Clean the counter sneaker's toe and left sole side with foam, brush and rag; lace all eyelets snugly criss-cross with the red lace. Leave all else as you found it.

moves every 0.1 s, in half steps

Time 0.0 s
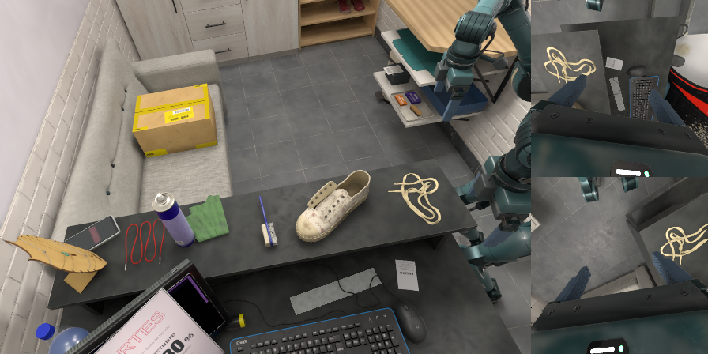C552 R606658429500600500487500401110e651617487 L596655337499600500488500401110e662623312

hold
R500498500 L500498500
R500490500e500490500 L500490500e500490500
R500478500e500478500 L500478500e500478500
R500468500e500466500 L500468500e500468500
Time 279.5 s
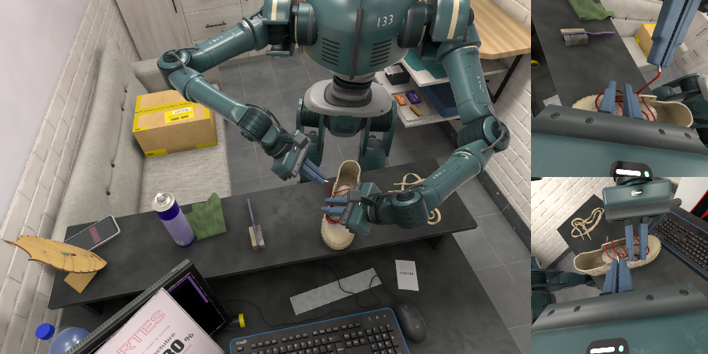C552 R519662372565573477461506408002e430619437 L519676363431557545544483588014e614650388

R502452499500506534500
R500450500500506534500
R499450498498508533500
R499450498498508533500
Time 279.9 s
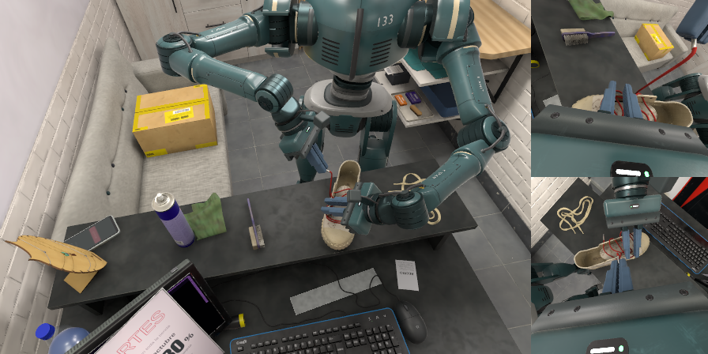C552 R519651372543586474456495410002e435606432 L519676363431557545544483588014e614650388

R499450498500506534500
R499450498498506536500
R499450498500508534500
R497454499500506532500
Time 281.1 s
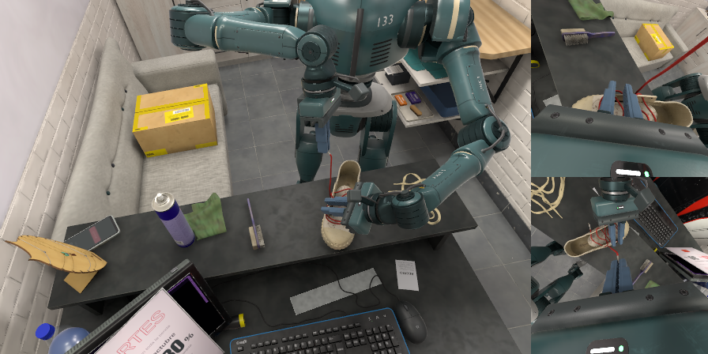C552 R518635372506595470455476414002e449588425 L519676363431557545544483588015e614650388

R493522490476480500500 L516452506500492514500
R493524490473478499500 L535442512500488524500
R496524491471478501500 L550440516500486532500
R496524491471478501500 L555440516500486534500
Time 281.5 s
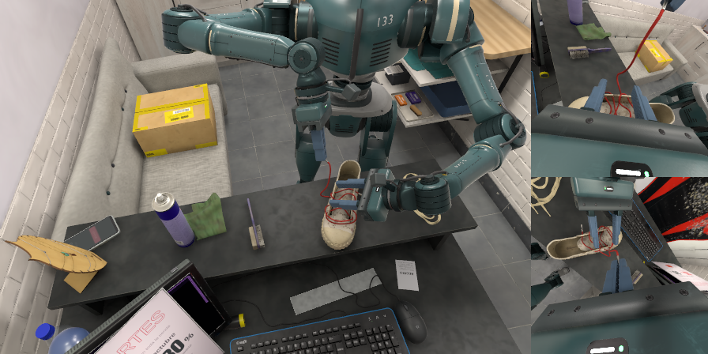C552 R517640370512587453470458415002e443591429 L526664366420545539540491591044e627653392

R496524491470478499500 L549446515500486532500
R494526492470478499500 L538456513500490524500
R494524492471478501500 L525472507501494516500
R494524492473476499500 L511488502
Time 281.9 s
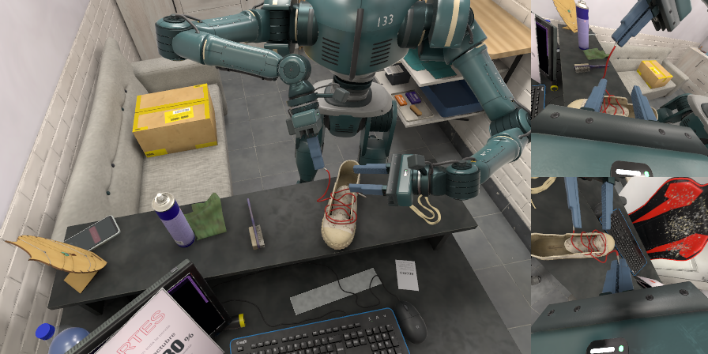C552 R516645368520576439482442421002e436598433 L534655368410530533533497594044e639656399

R497522492473476499500
R498522494470478499500
R501520497470478499500e475536524
R502520499471478501500
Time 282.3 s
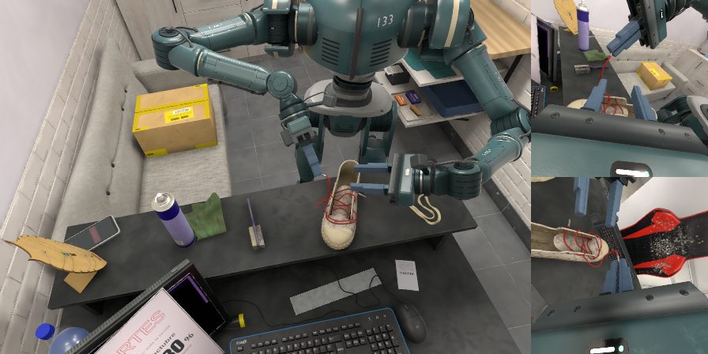C552 R515650366533560427496424435002e430607439 L535654368410528533533497594044e640656400

R504518499471478501500
R507518503470478499500 L500500500
R508516504470478499500
R512514506470476499500e484570530
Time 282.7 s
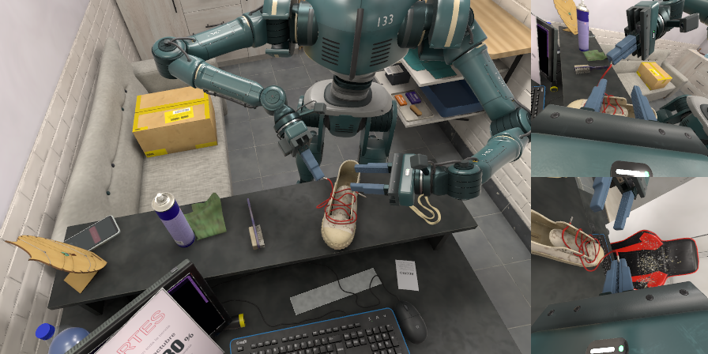C552 R517654367546543423505412453002e426617444 L535654368410528533533497594044e640656400

R515512507473478499500e490596534 Le504496499
R510510508476482500500e496604539
R507508507476484500500e502598542
R511512509476482500500e507588541
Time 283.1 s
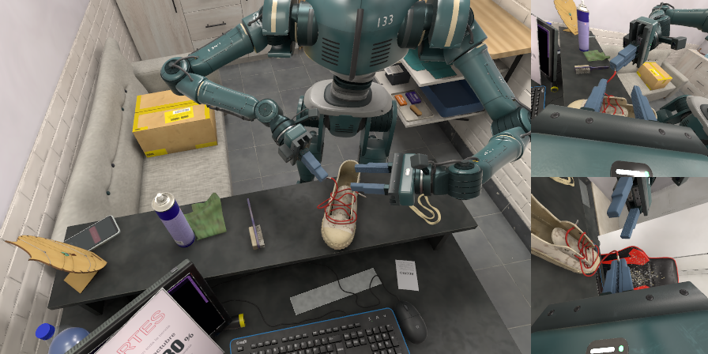C552 R519656368558529424511405472002e425637452 L535654368410528533533497594044e640656399

R514512513473480499500e513574537 L498500501
R514512513473480499500e511558534 L486500505499498506500
R512512511476482500500e510542525 L468500510500496510500
R507508507484488499500 L461498510501494512500
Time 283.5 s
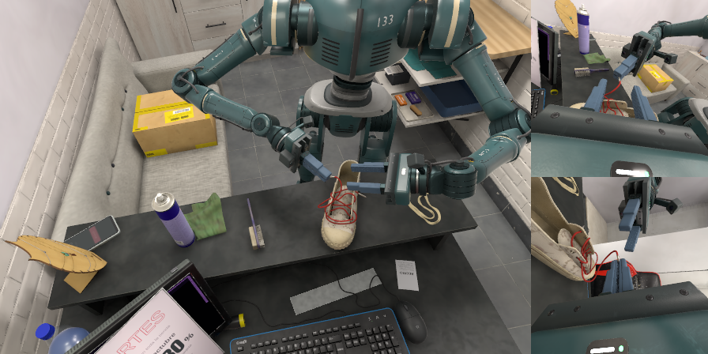C552 R522658370567516428513401491002e427650459 L533654369409526532532498595044e639658400

L464498508500494510500
L477500506500496507500
hold
hold
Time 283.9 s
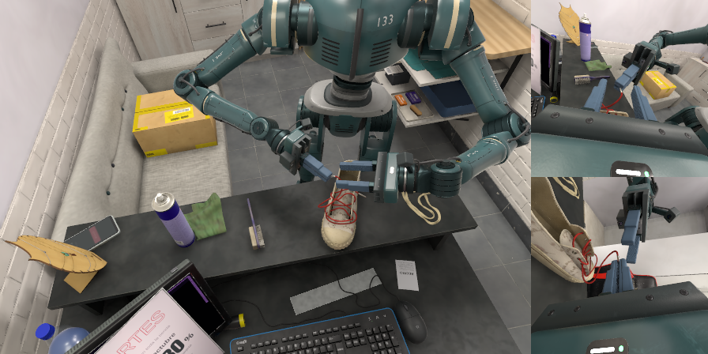C552 R523659371570512430513401496002e427651459 L527654371406520529529500596044e636660400

hold
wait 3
L499506503496498491500
L498512508494494480500
L498516511494492477500
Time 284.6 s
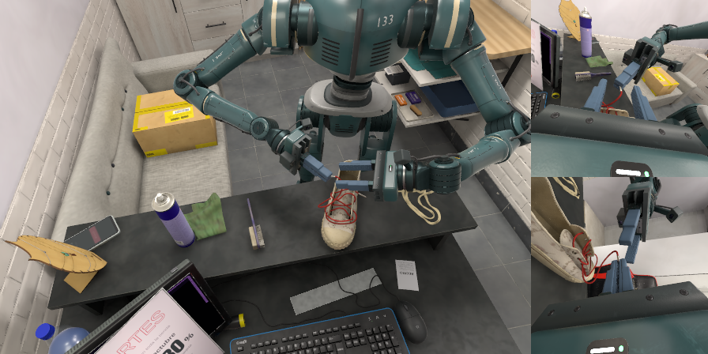C552 R523659371570512430513401496002e427651459 L526655371407527526527500596044e638658399

L500520510494492477500
L502520506497496485500
L503518501
L503512501
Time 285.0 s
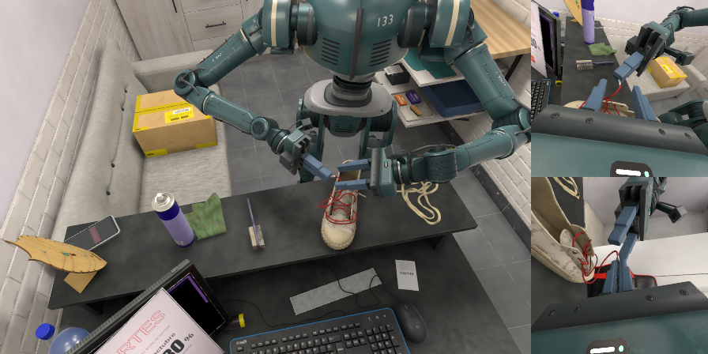C552 R523659371570512430513401496002e427651459 L527659373410537522524500597044e640655399

hold
hold
L500498500499500498460
L500500500499500498460
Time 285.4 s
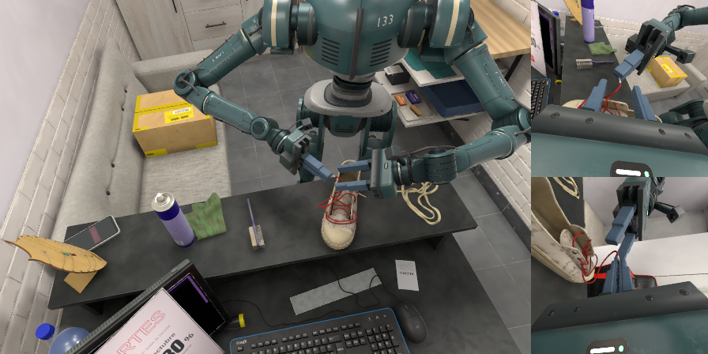C552 R523659371570512430513401496002e427651459 L527660373410537522524500597044e640655399

L500500500500500500460
L500500500500500500465
hold
hold
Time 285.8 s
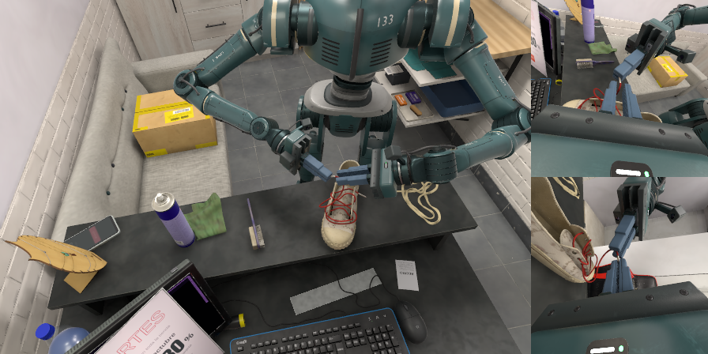C552 R523659371570512430513401496002e427651459 L527659373410538522524500597008e640655399

hold
hold
hold
hold
R501500502500500500512
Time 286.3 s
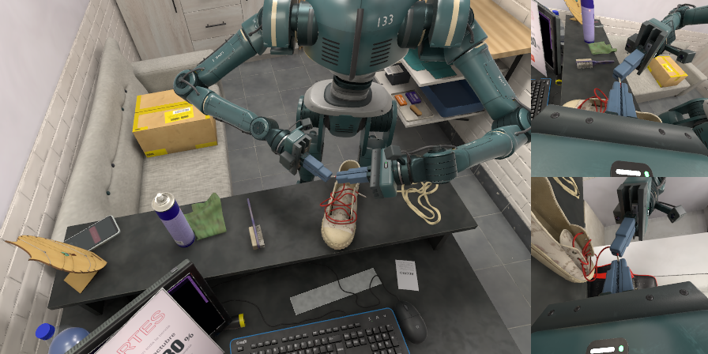C552 R523659371570512430513401496002e427651459 L527659373410538522524500597001e640655399

hold
hold
hold
hold
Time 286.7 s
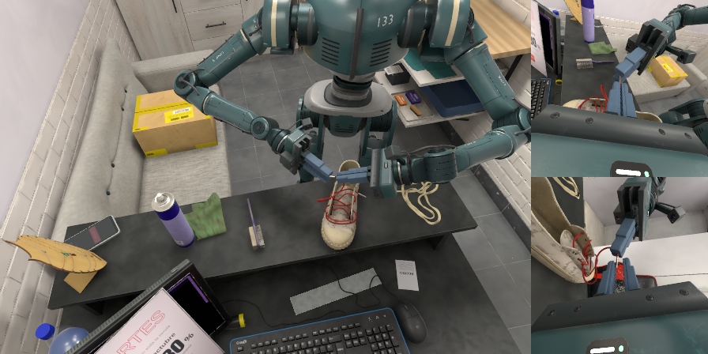C552 R523659371570512430513401496014e427651459 L527659373410538522524500597001e640655399

hold
hold
hold
R490500502503500501486
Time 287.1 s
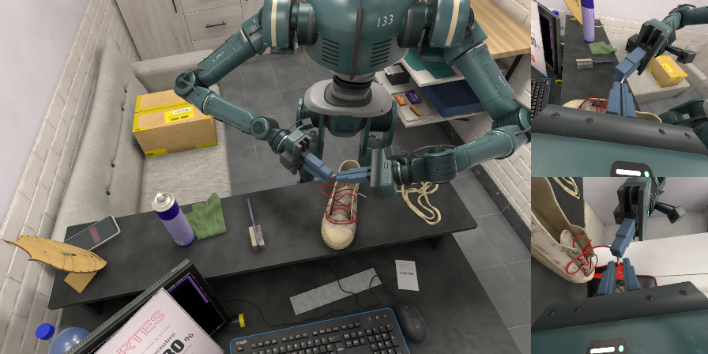C552 R523659371570513430513401495014e427651459 L527659373410538522524500597001e640655399

R472498505504500499500
R473500507515502494500e483472514 L508502494501500502500
R495506503537504487500e494482495 L524504486505502504500
R517512500553504482500 L545508474509502503500
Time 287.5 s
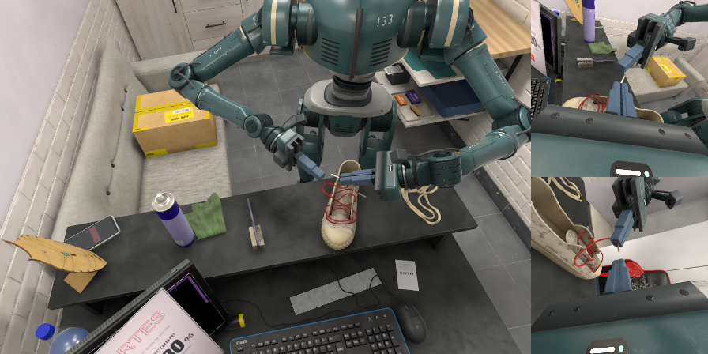C552 R519660372570521432506403476000e425646461 L530660371410536524525498597001e641655399

R526514502562504481500e505482462 L563514461514504503500
R526514502564506480500e509484460 L574516456515504504500
R527512503566506479500 L576516455515504504500
R527512503566506479500 L565532464512504504500
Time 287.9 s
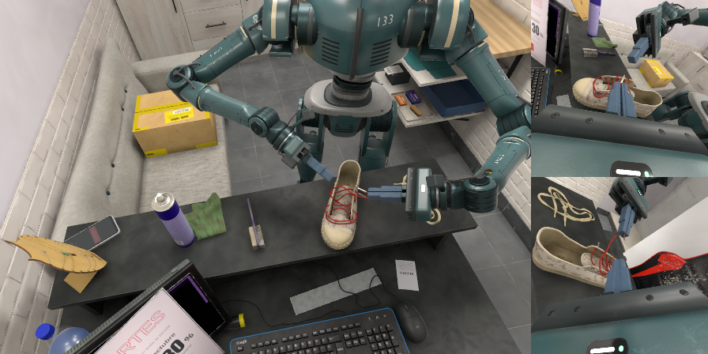C552 R525663373572540444491425434000e426642452 L546663361410531530527488595001e644656402

R525512505566506479500 L544554482508502504500
R525512505563508478500 L522562497504502502500
R526510506563508478500 L509550503
R526510506566506479500 L502530503
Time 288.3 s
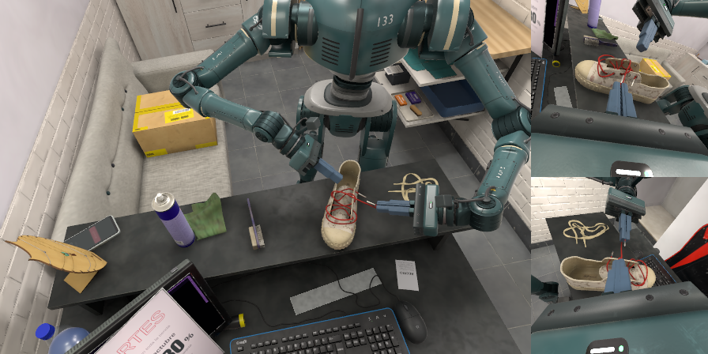C552 R531665374577551462477467408000e430642444 L550675360410529532529486595001e644659404

R528508505563506478500 L500514500
R525508505559506483500
R521508505553504492500 L498500501
R511508502541502506500
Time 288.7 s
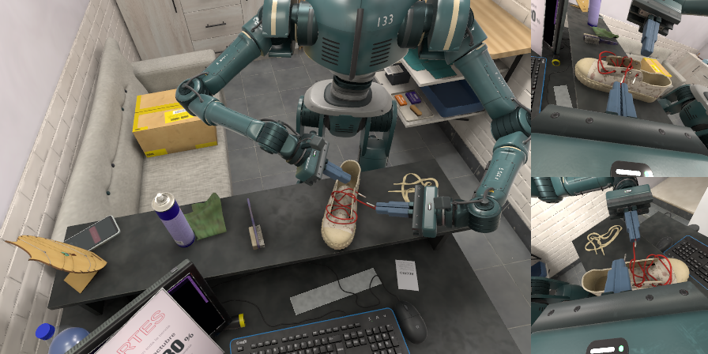C552 R536667375581555482473509404000e435643437 L550676360410529532529486595001e644660405

R502514499525500522500
R498520497514498527500
R501530497507496524500e517478471
R506538498504496517500e515492480
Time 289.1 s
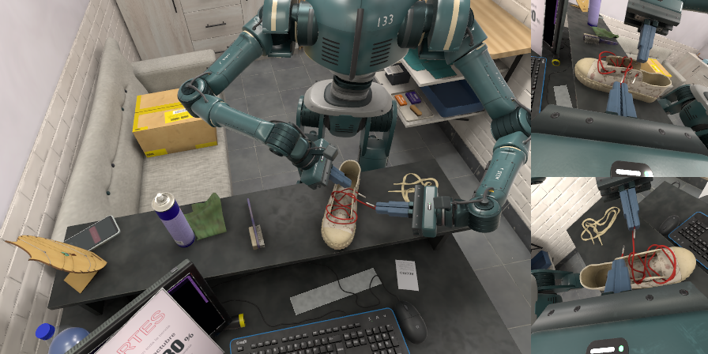C552 R536672375570570490472514405000e439638430 L550676360410529532529486595001e644660405

R509538499e512504489
R509528499
R508512497
R508502497498502494500
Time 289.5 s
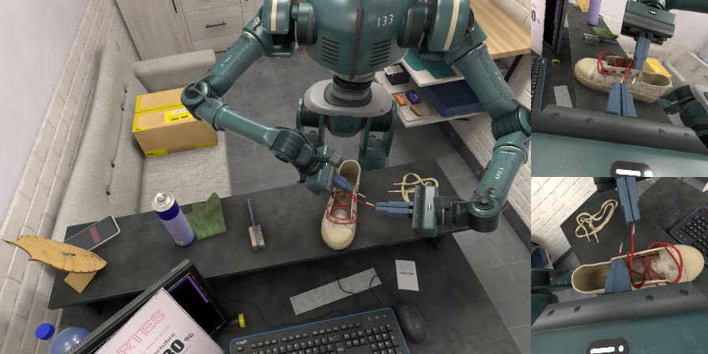C552 R538677374569571490472514405000e441639428 L550676360410529532529486595001e644660405

R508500497495502486500
R508498497494504480500
R510498498494504477500
R510498498494504477500
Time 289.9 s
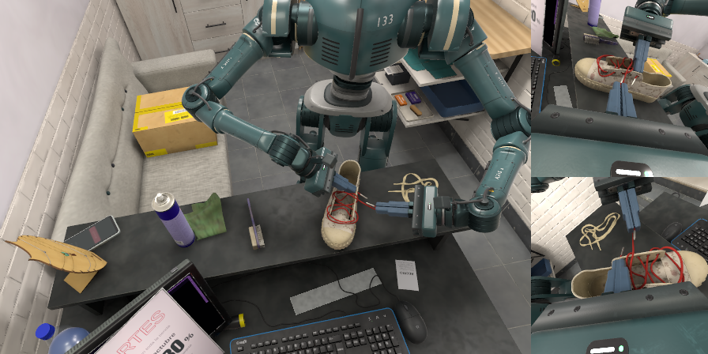C552 R540677373579559486472514405000e440644431 L550676360410529532529486595001e644660405

R509498496492504478500
R507500493493502483500
R500500486
R495500479
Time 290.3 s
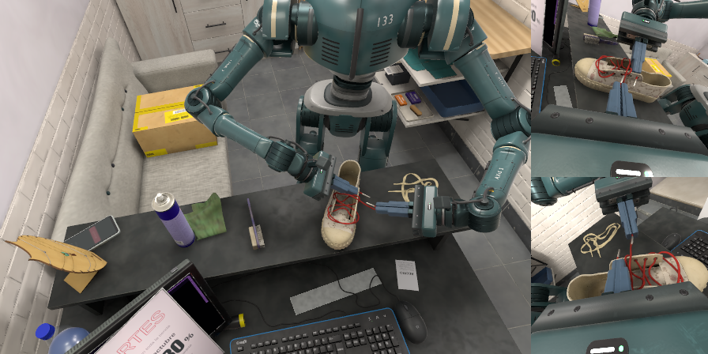C552 R540676371584551482472514405000e440649434 L550676360410529532529486595001e644660405

R494500480
R495500486500500500510 L503504508
L506510520
R500500500 L507514527
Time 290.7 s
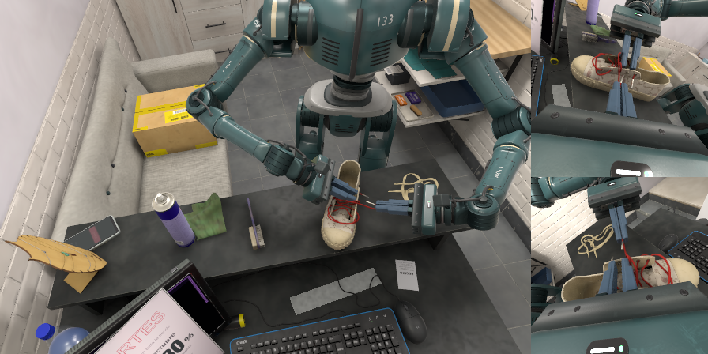C552 R540676369584551483472514405010e441649433 L551677363410529532529486595001e645660406

L504514527
L499510520
L494504509
L492500503
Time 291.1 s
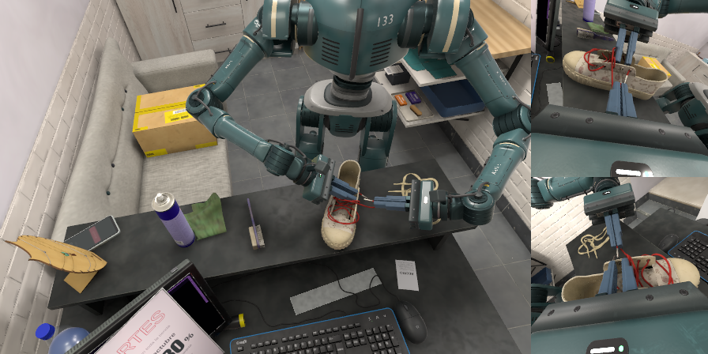C552 R540676369584551482472514405010e441649433 L550679366410529532529486595001e647661408

hold
hold
hold
hold
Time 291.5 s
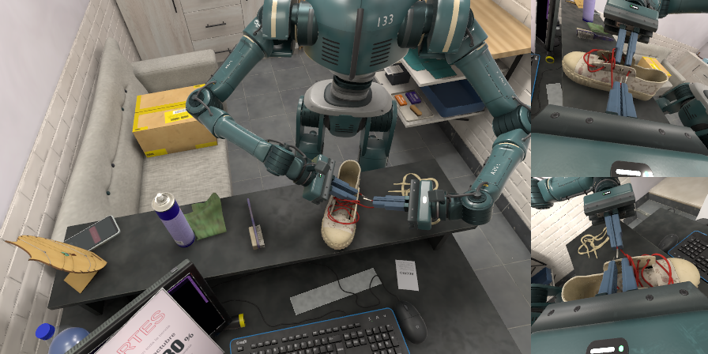C552 R540676369584551482472514405010e441649433 L550679366410529532529486595001e647661408

hold
hold
hold
hold
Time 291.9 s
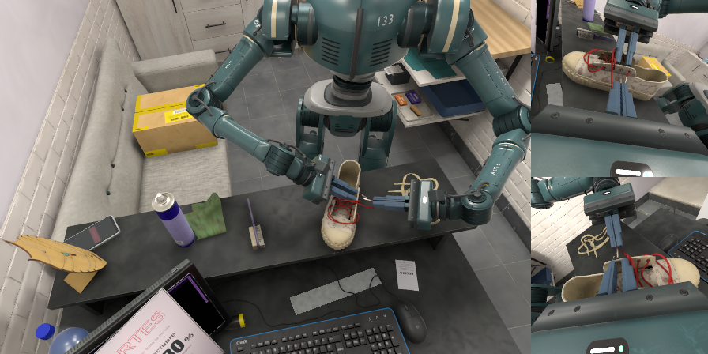C552 R540676369584551482472514405010e441649433 L550679366410529532529486595001e647661408

hold
hold
hold
hold
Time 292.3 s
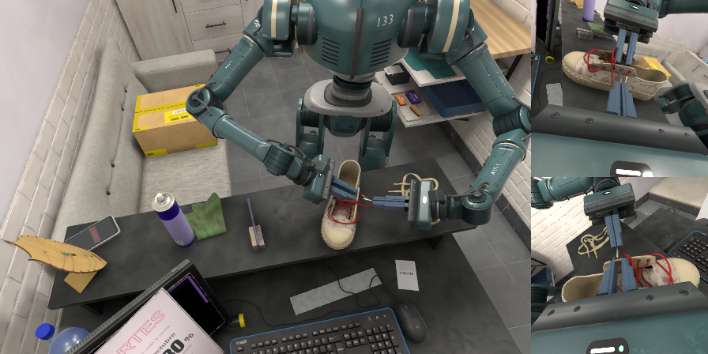C552 R540676369584551482472514405010e441649433 L550679366410529532529486595001e647661408

hold
hold
hold
hold
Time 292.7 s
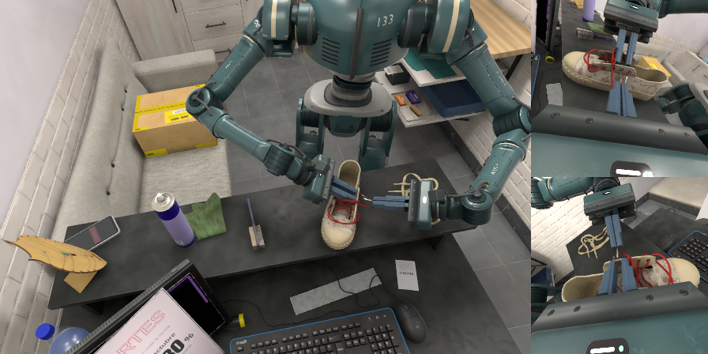C552 R540676369584551482472514405010e441649433 L550679366410529532529486595001e647661408

L496498498
R498498501 L492496496
L489496498
L488498504
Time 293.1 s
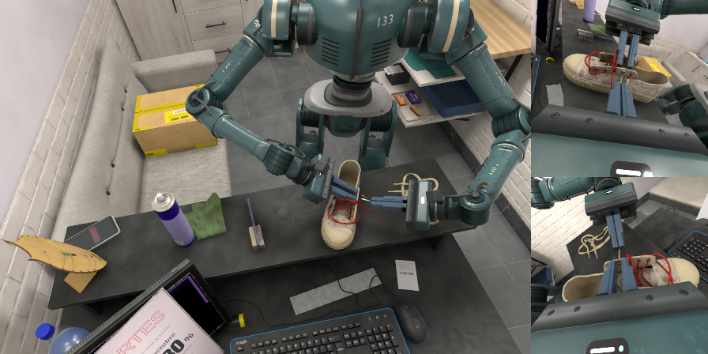C552 R539676369584551482472514405010e441649433 L548678366410529532529486595001e646661408

L489498505
L492500503
L494500502
L496500501
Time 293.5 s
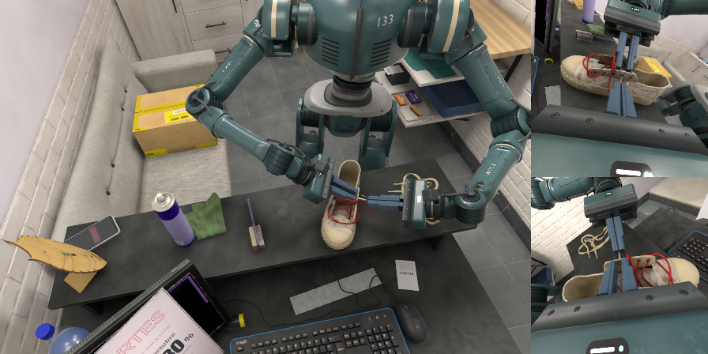C552 R539676369584551482472514405010e441649433 L547678367410529532529486595001e645662407

L494500502
L492500503
L489498505
L486498505
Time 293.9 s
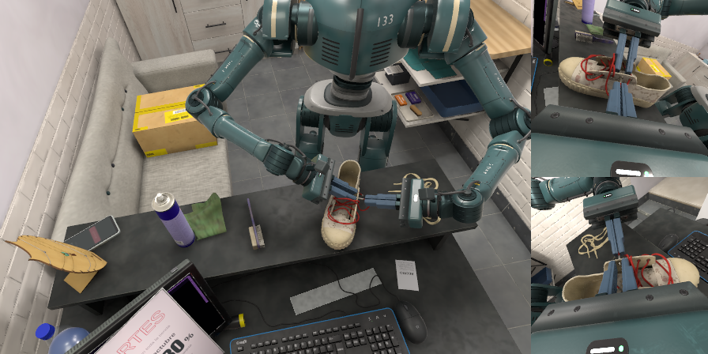C552 R539676369584551482472514405010e441649433 L545678367410529532529486595001e645662407

L485500506
L485500506
L486500505
L490498502
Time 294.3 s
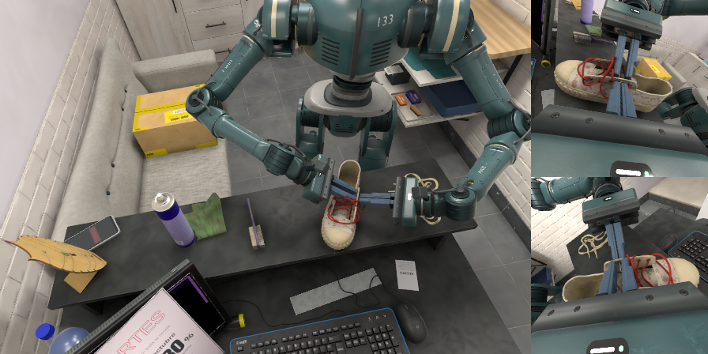C552 R539676369584551482472514405010e441649433 L542678369410529532529486595001e643663407

hold
L498500501
R500500500500500500490
hold
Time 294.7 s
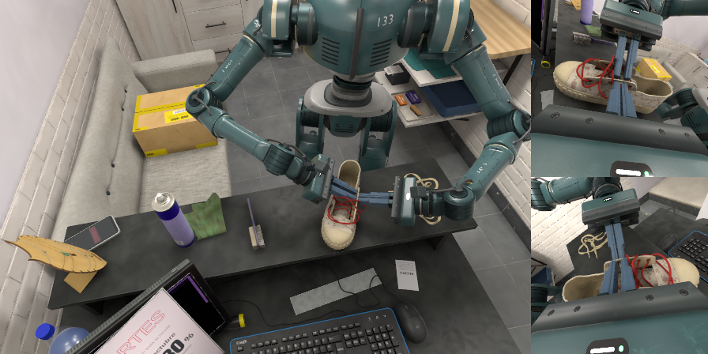C552 R539676369584551482472514405004e441649433 L541678369410529532529486595001e643663406

hold
hold
hold
hold
L500500500500500500513
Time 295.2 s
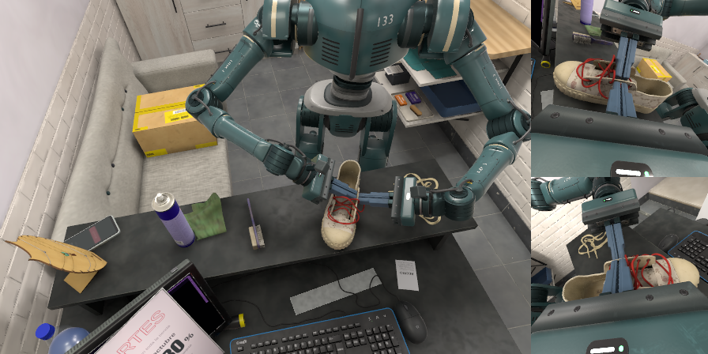C552 R539676369584551482472514405002e441649433 L541678369410529532529486595001e643663407

hold
hold
hold
hold
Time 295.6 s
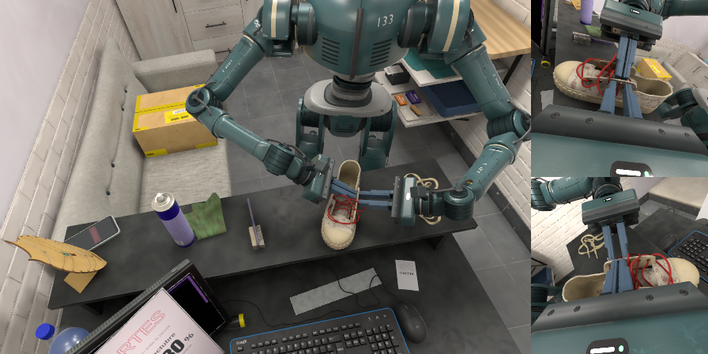C552 R539676369584551482472514405002e441649433 L541678369410529532529486595014e643663407

hold
hold
hold
L504490499
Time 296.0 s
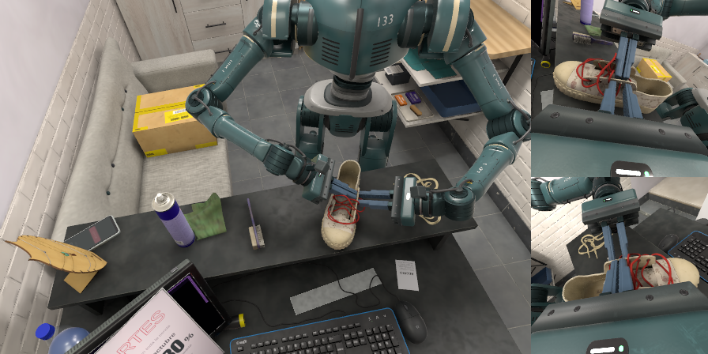C552 R539676369584551482472514405002e441649433 L541678369410529532529486595014e643663407

L512474499
L510466510
L500468532
L492478537
